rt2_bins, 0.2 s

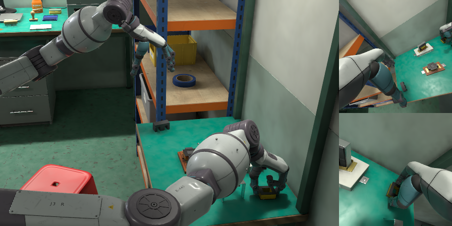R 1023 -118 24, 0 0 -100, 96 -26 0, 28, tips 21 25 153, 22 91 155, 9 55 88. L 778 319 303, 0 0 -100, -100 0 0, 119, tips 22 14 152, 30 -130 154, 6 -130 154. Camera 356 -954 841, 32 82 -47, 94 -35 2

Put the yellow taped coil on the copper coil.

0 128 128 128 128 128 128 227 128 128 128 128 127 128 128 128 126 128 128 128 128 128 128 0 128 128 128 128 128 128 128 128 128
